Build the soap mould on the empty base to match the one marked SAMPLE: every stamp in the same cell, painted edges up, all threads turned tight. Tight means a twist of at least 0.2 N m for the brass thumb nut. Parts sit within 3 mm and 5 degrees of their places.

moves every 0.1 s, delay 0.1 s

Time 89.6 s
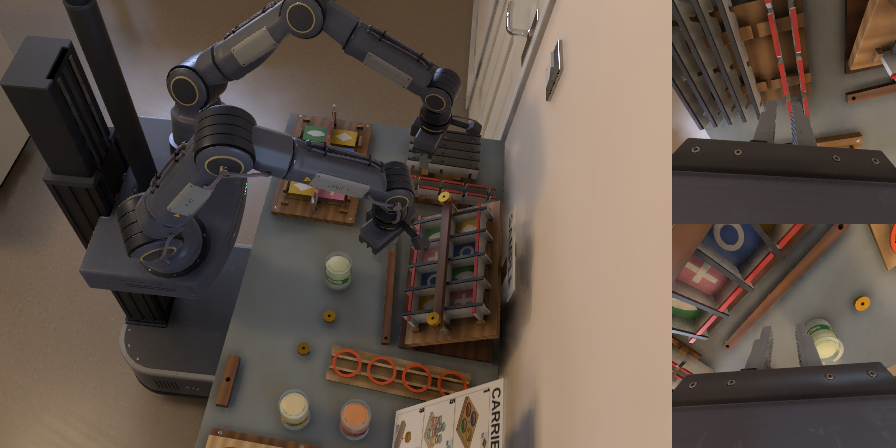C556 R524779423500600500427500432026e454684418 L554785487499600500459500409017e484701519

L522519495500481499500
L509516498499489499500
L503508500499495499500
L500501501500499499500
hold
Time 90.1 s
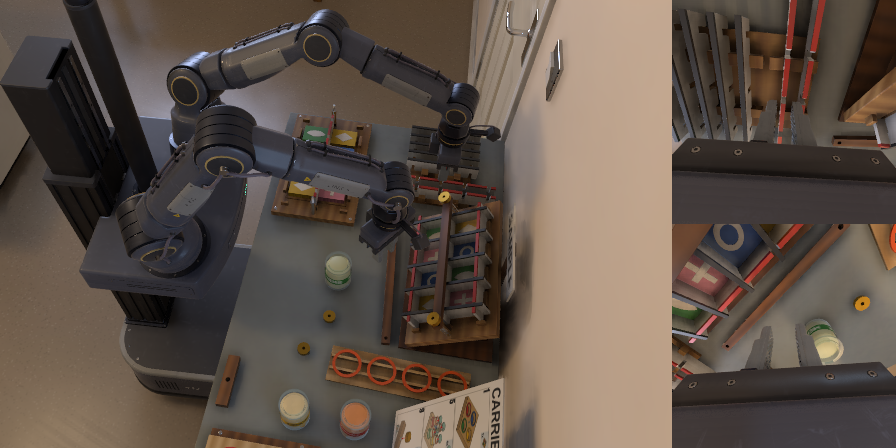C556 R523779423500600500427500432026e454684418 L563792485500600500482500402017e492713512

hold
L499505500
L499511500
L499518500
L499520500
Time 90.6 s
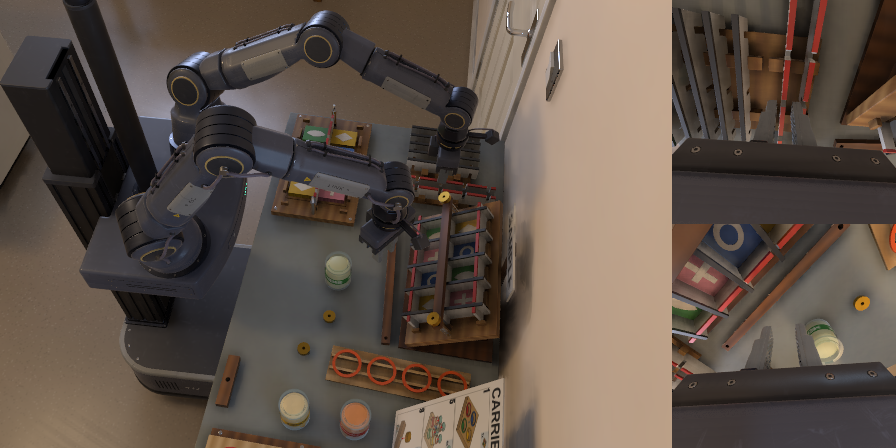C556 R524779423500600500427500432026e454684418 L563795485500600500482500402017e492714512

L499518500
L499513501
L499507500
L499503500
L499500500
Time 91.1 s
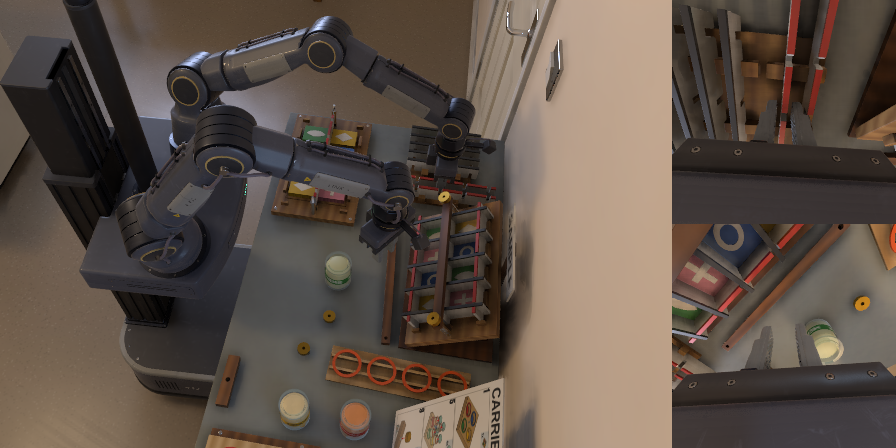C556 R524779423500600500427500432026e454684418 L563802485500600500482500402017e494717512

L499499500500500500484
hold
hold
hold
hold
hold
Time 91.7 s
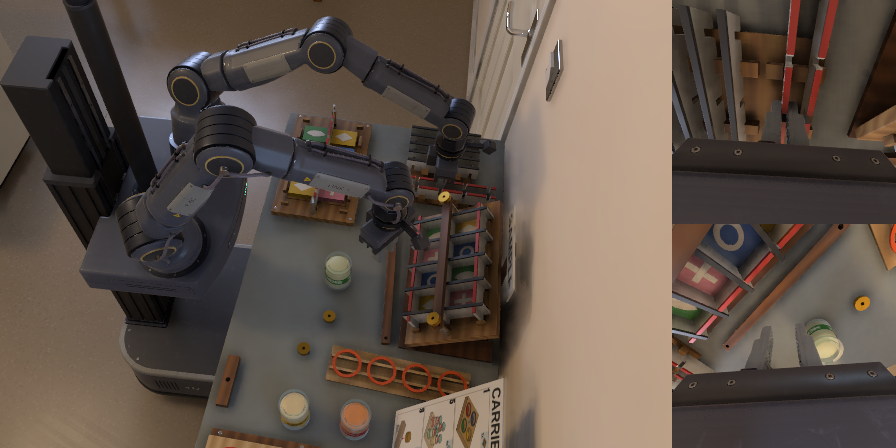C556 R524779423500600500427500432026e454684418 L563802485500600500482500402006e494717512

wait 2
L499490500
L498480501500501500500
L496469501500506500500
L491464502500513500500
L479469505500522500500
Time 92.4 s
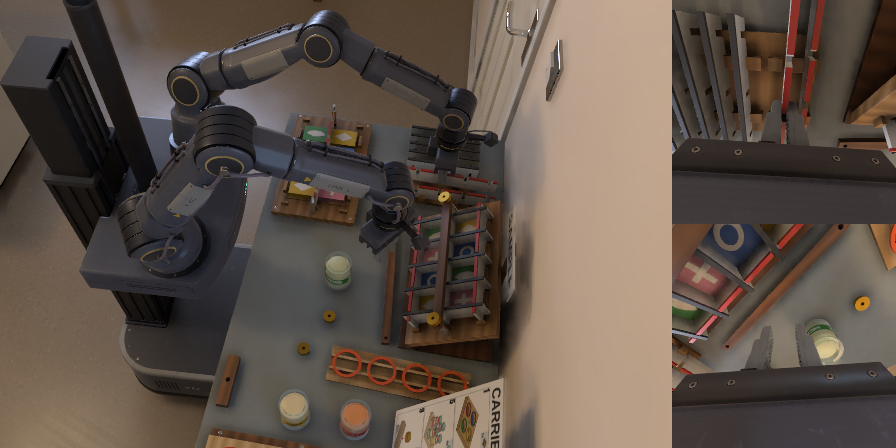C556 R524779423500600500427500432026e454684418 L562793485500600500476500403006e492713513

L466478509500529500500
L458488511500533500500
L457495512500533500500
L457498512500533501500
L457499512500532501500
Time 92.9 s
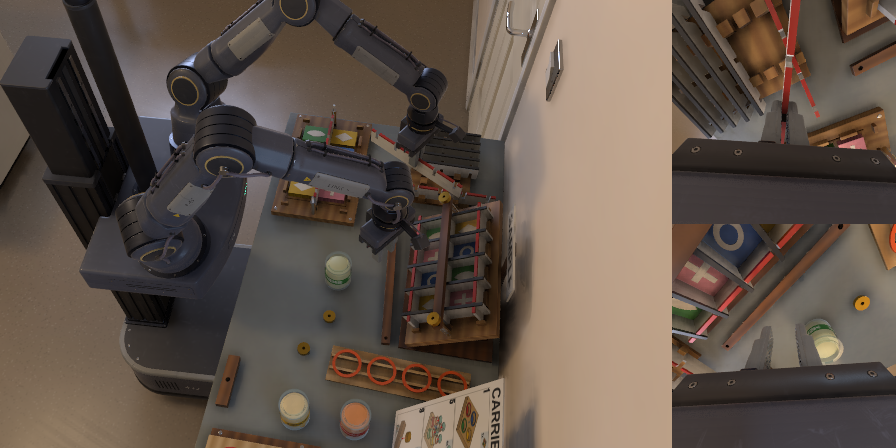C556 R523779423500600500427500432026e454684418 L544786490501600500429501429006e481697523

L456499511500533500500
L455499511500533500500
L456499512501533500500
L457501511501532500500
L461506510500530501500
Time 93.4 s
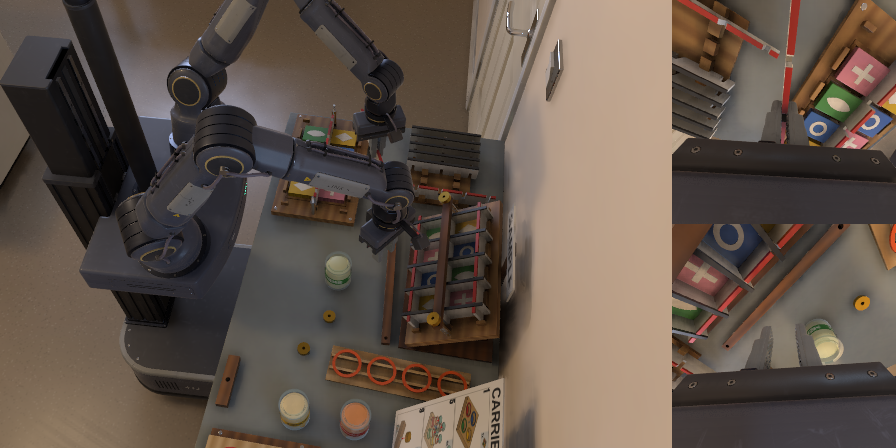C556 R523779423500600500427500432026e454684418 L521786497501600500402501482006e468686535

L467512508500527501500
L480516505500519501500
L492516502500511500500
L498511501
hold
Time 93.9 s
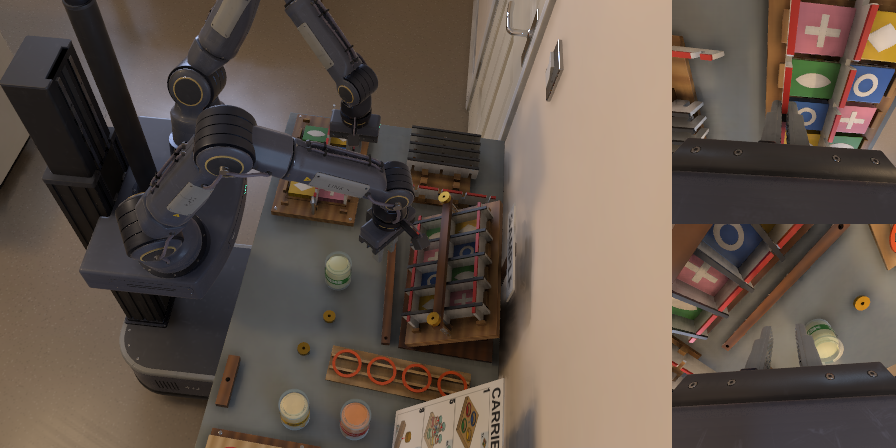C556 R524779423500600500427500432026e454684418 L510793500500600500402500518006e464685540

hold
hold
L499504499
L499509499
L499509500
L499506500
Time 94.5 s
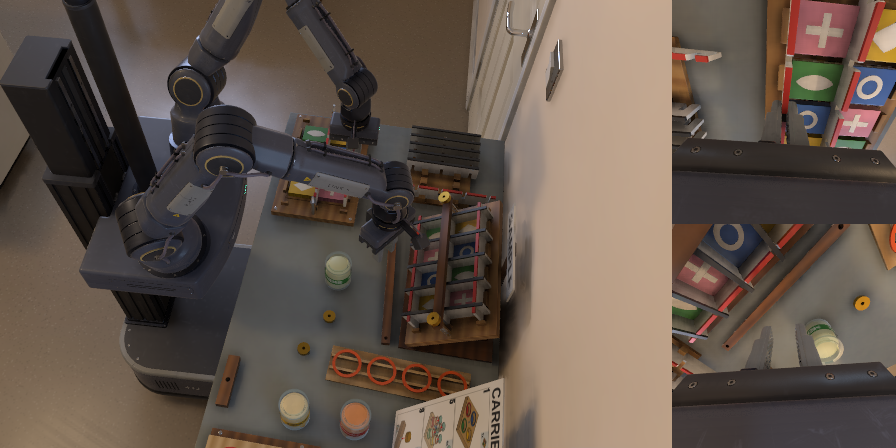C556 R524779423500600500427500432026e454684418 L510795499500600500402500518006e466686540

L498503500
L497501501
L497499501499500500500
L498499501498500500500
L499500501
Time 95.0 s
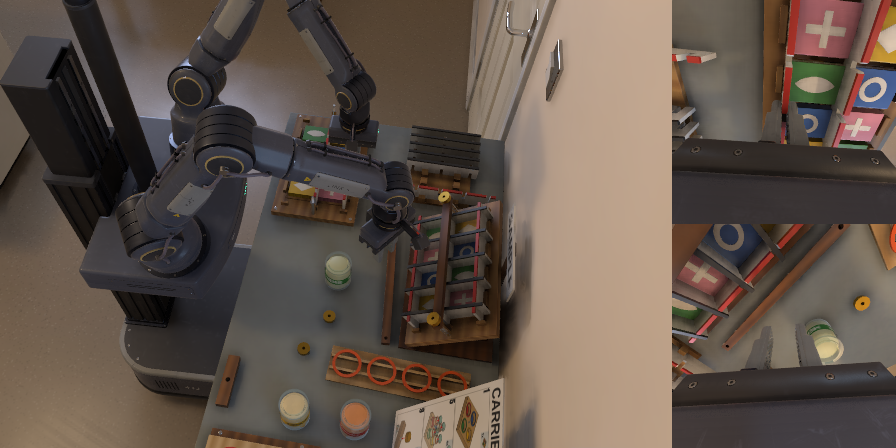C556 R524779423500600500427500432026e454684418 L510797500500600499402500518006e466686540

L500501502
L500502501
L500504500501500500500
L500504500502500500500
L500503500
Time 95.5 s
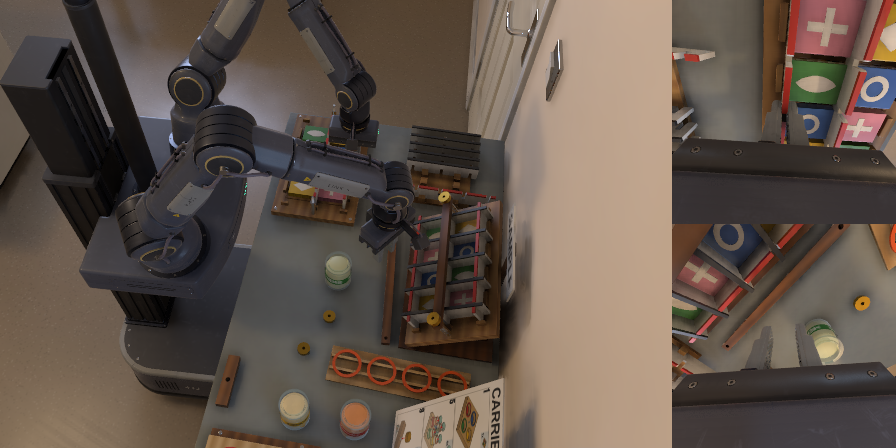C556 R524779423500600500427500432026e454684418 L510798500500600499402500518006e467687540

L499501500
hold
hold
L499500500501500500500
hold
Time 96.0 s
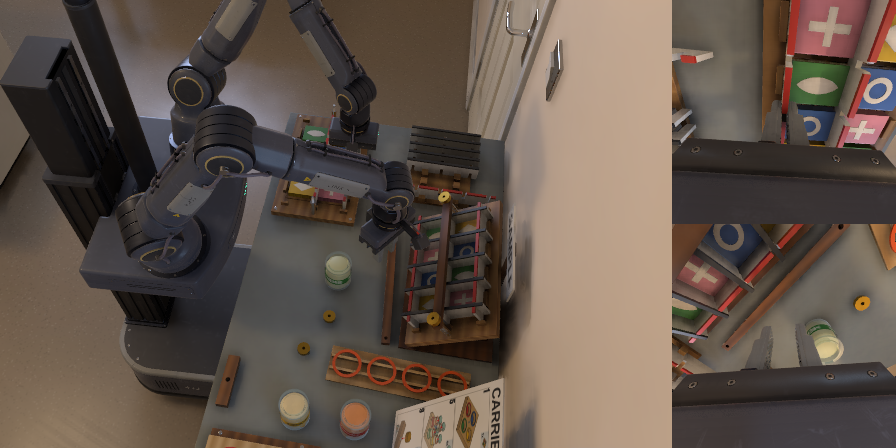C556 R524779423500600500427500432026e454684418 L510799500500600500402500518006e468687539

hold
L499500500500500500511
hold
hold
hold
L499497500
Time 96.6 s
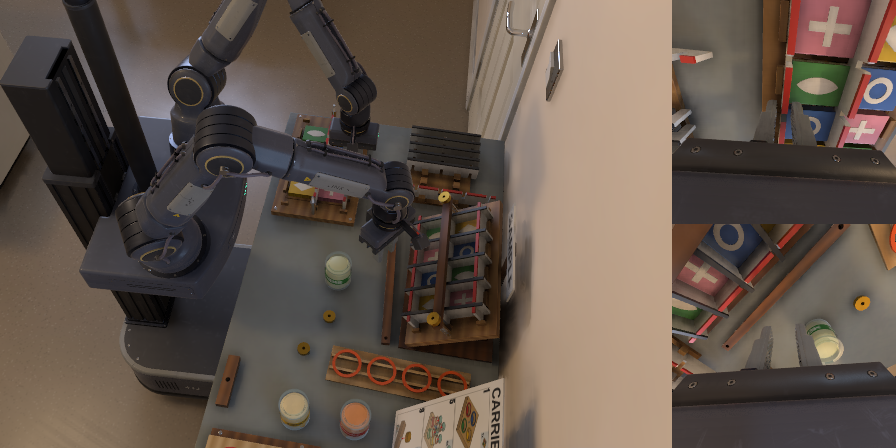C556 R524779423500600500427500432026e454684418 L510799500500600500402500518017e468687539

L499489500
L501479499500498499500
L508471496500490499500
L516470493500480500500
L529478488500471500500
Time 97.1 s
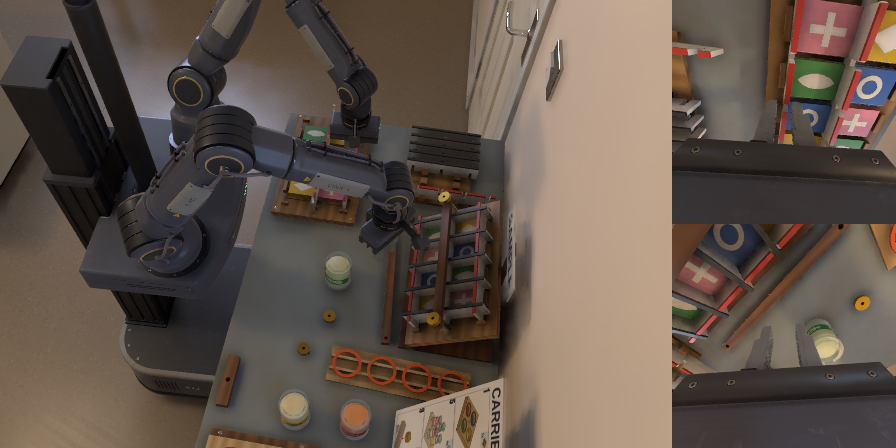C556 R523779423500600500427500432026e454684418 L511792500501600500401501512017e464685540

L538489484500467500500
L542497482500465500500
L544499481500464500500
L543499482500465500500
L544499482500465499500
